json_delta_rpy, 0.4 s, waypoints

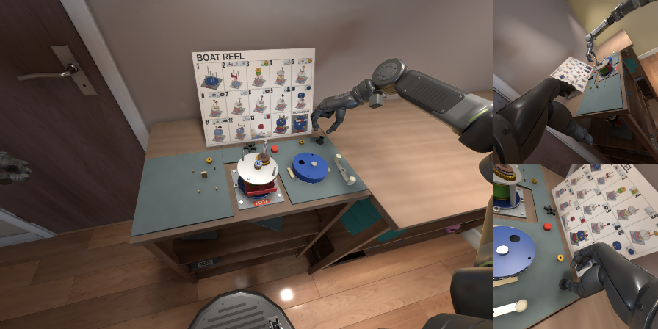R 587 -406 79, -1 1 -100, 67 75 0, 26, tips 15 25 124, 24 67 125, 6 67 125, -10 41 66, -21 39 60. L 389 344 186, 21 -45 -87, -37 78 -50, 96, tips 15 12 123, 21 -106 124, 4 -106 125, -13 -107 122, -28 -104 102. Base. Head -13 40. Camera 156 -19 460, 63 -17 -76, -22 -97 4

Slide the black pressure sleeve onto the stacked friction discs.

{"right": {"position": {"x": 6.5, "y": -15.4, "z": -24.7}, "rotation": {"roll": -0.4, "pitch": -0.6, "yaw": 0.0}, "grip": 0.29, "thumb": {"thumb_x": -0.1, "thumb_y": -0.1, "thumb_z": 0.0}, "index": {"index_x": -0.3, "index_y": 1.1, "index_z": 0.0}, "middle": {"middle_x": 0.0, "middle_y": 1.7, "middle_z": 0.0}, "ring": {"ring_x": 0.0, "ring_y": 0.0, "ring_z": 0.7}, "little": {"little_x": 0.0, "little_y": -0.2, "little_z": 0.5}}, "left": {"position": {"x": 0.1, "y": -0.1, "z": 0.0}, "rotation": {"roll": 0.0, "pitch": -0.1, "yaw": 0.0}}, "head": {"pan": -0.2, "tilt": 0.0}}
